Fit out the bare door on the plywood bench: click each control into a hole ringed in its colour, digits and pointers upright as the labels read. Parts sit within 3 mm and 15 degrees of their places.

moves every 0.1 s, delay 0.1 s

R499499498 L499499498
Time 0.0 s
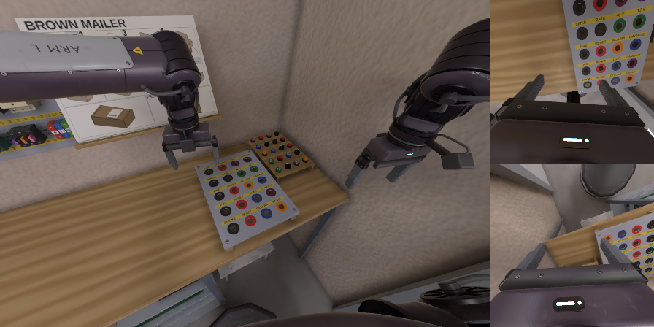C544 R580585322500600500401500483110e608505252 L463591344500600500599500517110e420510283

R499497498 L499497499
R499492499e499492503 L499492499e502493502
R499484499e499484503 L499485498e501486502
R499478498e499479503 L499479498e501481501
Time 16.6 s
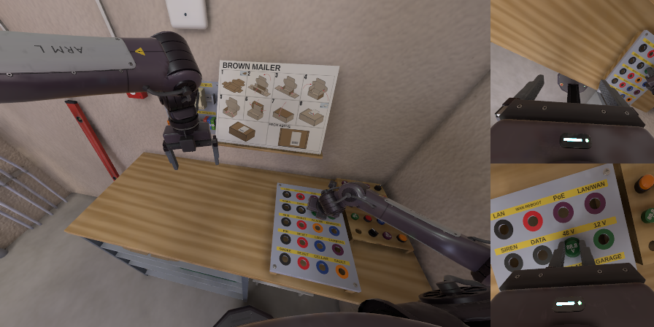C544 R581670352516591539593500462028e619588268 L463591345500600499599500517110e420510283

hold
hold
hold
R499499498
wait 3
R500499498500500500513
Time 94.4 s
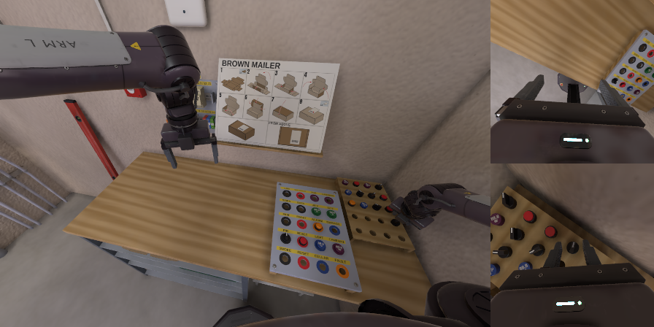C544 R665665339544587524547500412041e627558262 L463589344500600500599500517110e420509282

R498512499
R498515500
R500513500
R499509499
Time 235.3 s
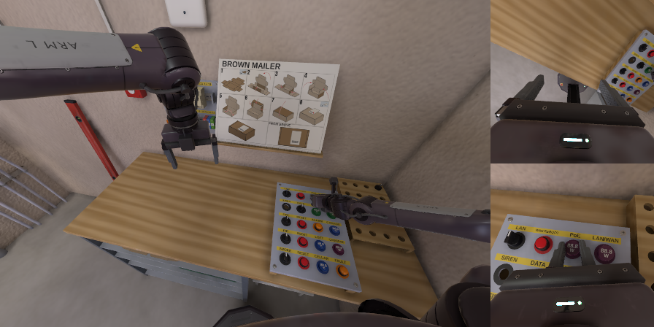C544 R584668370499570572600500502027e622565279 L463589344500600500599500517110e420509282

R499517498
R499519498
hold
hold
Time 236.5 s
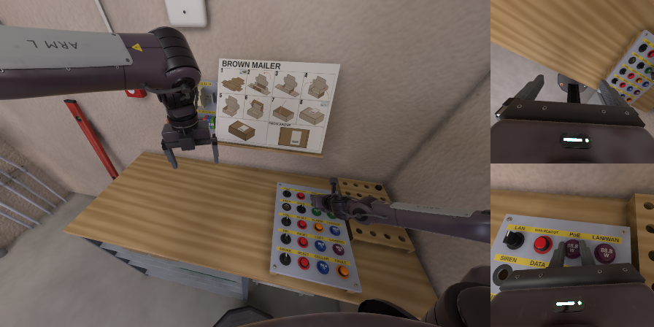C544 R584668370499571571600500501027e622565278 L463589344500600500599500517110e420509282

hold
R499498498500500500500
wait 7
R499499498500500500513
hold
hold
hold
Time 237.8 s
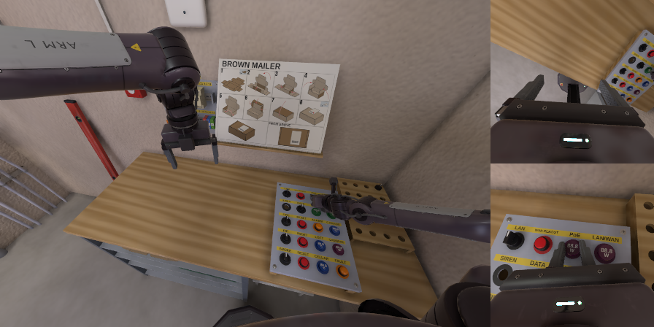C544 R584668370499571570600500501027e622565278 L463589344500600500599500517110e420509282

hold
hold
R500499499
R500494499
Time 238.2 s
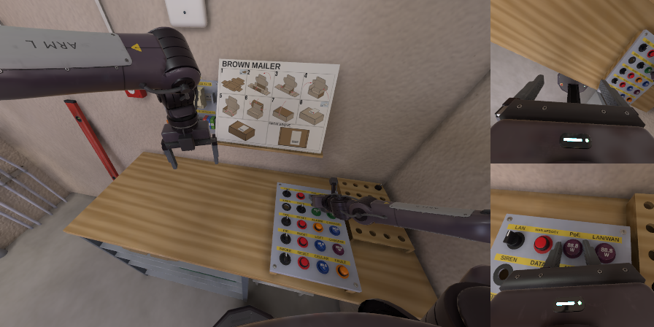C544 R584668370499571570600500501040e622565278 L463589344500600500599500517110e420509282

R499487499501499500500
R499484499
R499483499
R507483501500501500500
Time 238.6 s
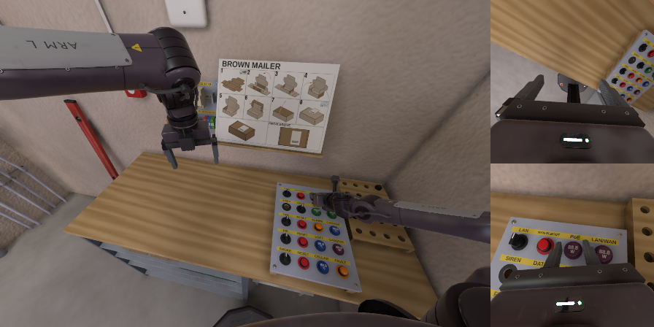C544 R584663370499570571600500502040e623563274 L463589344500600500599500517110e420509282

R520485504500503500500
R534488508500506500500
R546491512500509500500
R552494514500511500500
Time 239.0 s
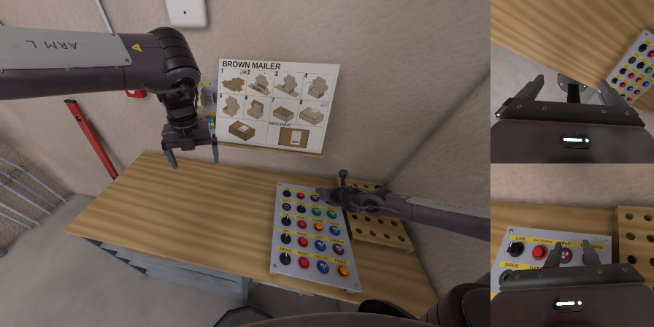C544 R595657373503570571600500495040e625562270 L463589344500600500599500517110e420509282

R553496515500512500500
R552497515500513500500
R551498516500514500500
R552500515500515499500
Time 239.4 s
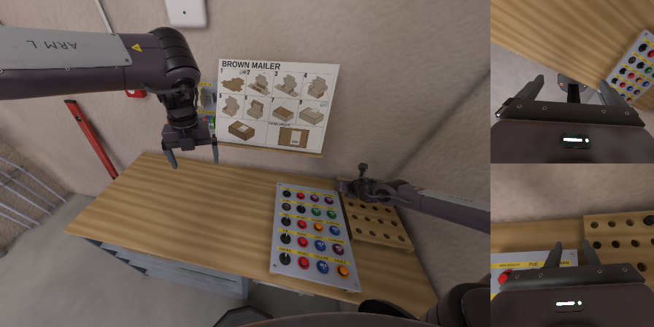C544 R619656380516571569597500477040e624562272 L463589344500600500599500517110e420509282

R553501514500516499500e491504522
R552502513500516500500e489505524
R553501512501515500500e488508524
R553504508500515499500e485511525
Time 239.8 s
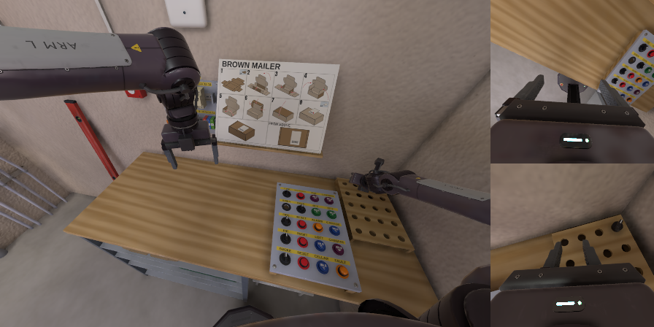C544 R640657386530571564590500457040e621563279 L463589344500600500599500517110e420509282

R553505505500515499500e482514527
R548507501500512500500
R542507498500509500500
R532507495500507499500
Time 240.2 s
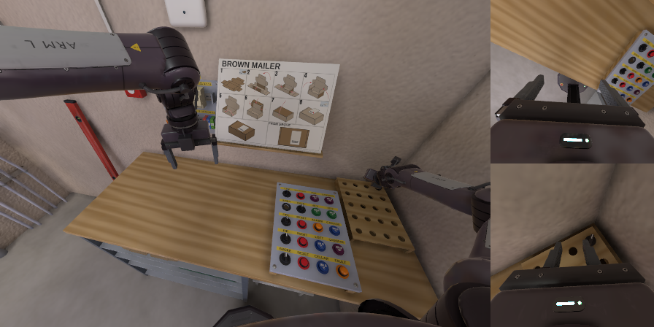C544 R666661389544571555578500438040e613571290 L463589344500600500599500517110e420509281

R521507494500504499500
R511505495500502500500
R504503497
hold
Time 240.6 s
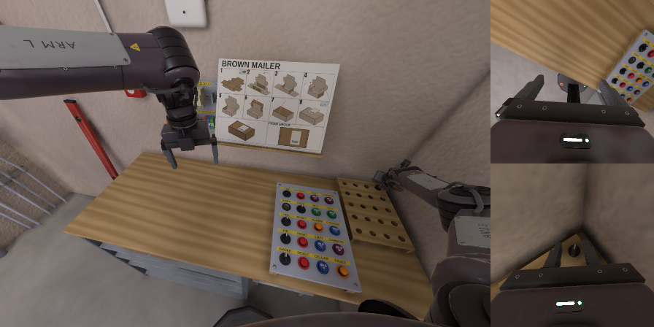C544 R675664388547571552574500433040e609576294 L463589344500600500599500517110e419509281

R498499497
R499498497
hold
hold
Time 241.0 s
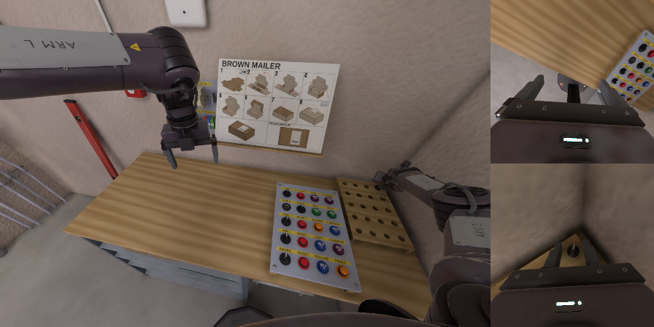C544 R675665388547571552574500433040e609576294 L463589344500600500599500517110e420509281

R498502498
R498509497
R497513497
R497513497
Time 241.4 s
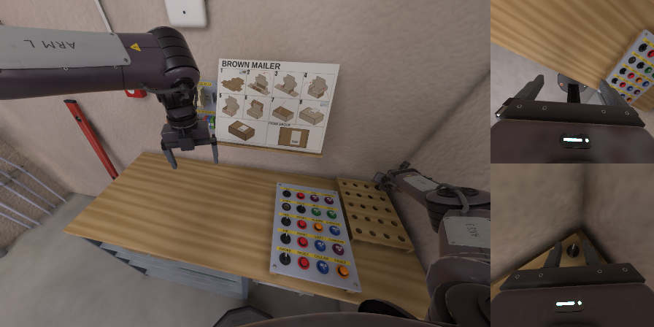C544 R675668388547571552574500433040e606580296 L463589344500600500599500517110e420509282

R498510498
R498506497
hold
hold
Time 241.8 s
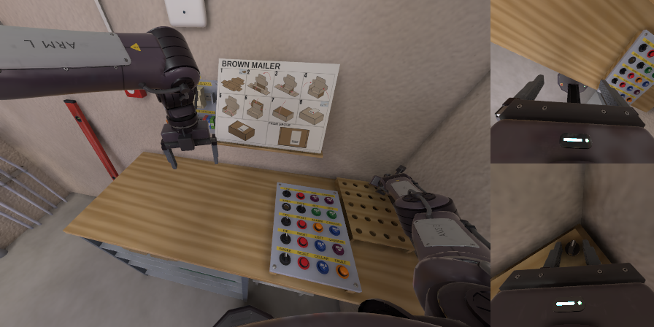C544 R675673388547571552575500433040e599588298 L463589344500600500599500517110e420509281

R497497496501500500460
hold
hold
hold
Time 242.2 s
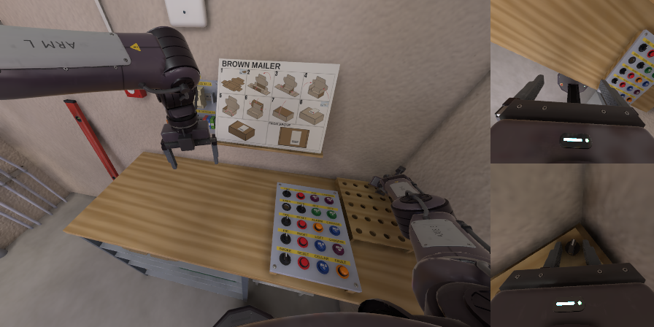C544 R675673388547571553575501433030e599588298 L463589344500600500599500517110e420509281

hold
hold
hold
R498495496
R498488496
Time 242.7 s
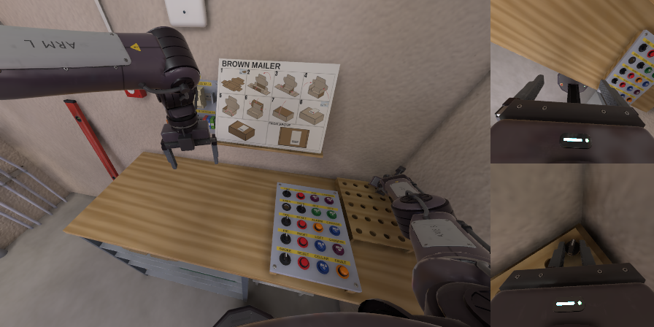C544 R675673388547571553575500433028e599588298 L463589344500600500599500517110e420509281

R498479497
R497469497500500500500
R495465496
R487469494499499500500
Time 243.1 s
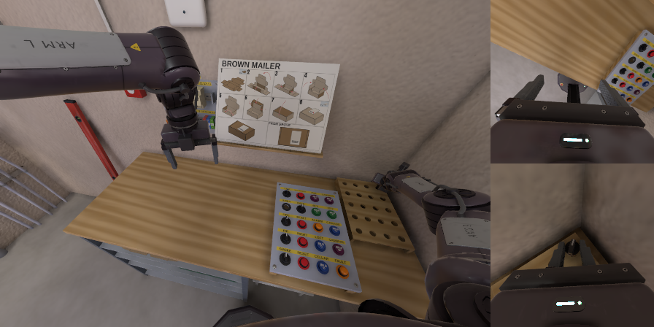C544 R675663388548570553574500433028e612573291 L463589344500600500599500517110e419509281

R475475493500497500500
R462480492500495500500
R454484491500493500500
R450488491500492500500
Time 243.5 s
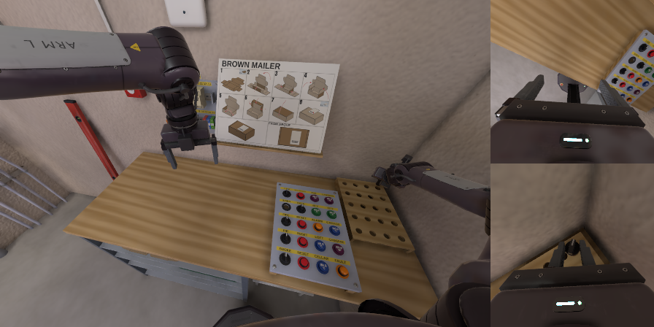C544 R665654385546570554577500436028e619565283 L463589344500600500599500517110e420509281

R448490491500491501500
R447493492500490501500
R447494492500489500500
R448495492500488500500
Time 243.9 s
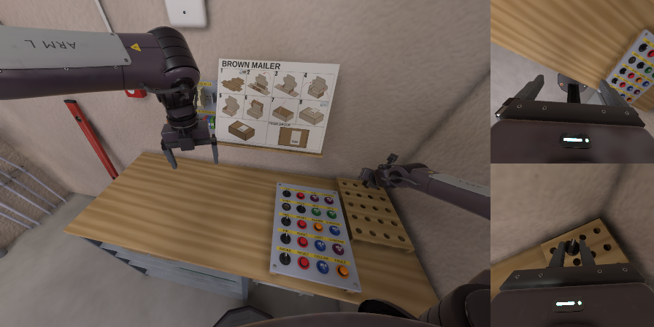C544 R640650382536571561586500449027e624561272 L463589344500600500599500517110e420509282

R448496492500488500500
R447497492500488500500
R447497491500488500500
R448498490500487501500
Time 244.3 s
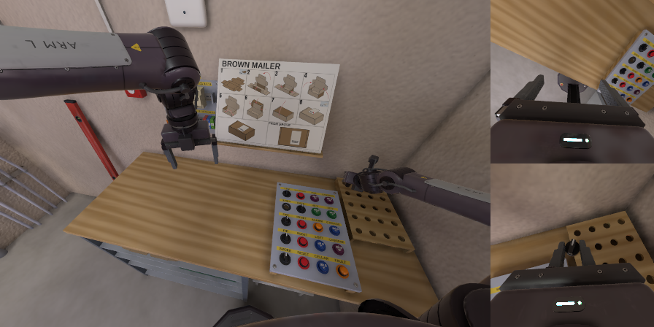C544 R620648379527571566593499463027e625561270 L463589344500600500599500517110e420509282

R448499490500487501500
R448500490500488500500
R448501488500488500500
R448502487500488500500e498501510
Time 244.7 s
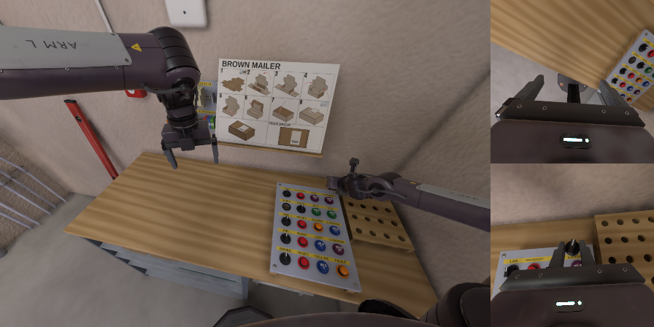C544 R594648375512571570599500484027e625561270 L463589344500600500599500517110e420509282

R449502486500489500500e497500513
R450502485500490500500
R450504483500490500500
R451508481500491500500
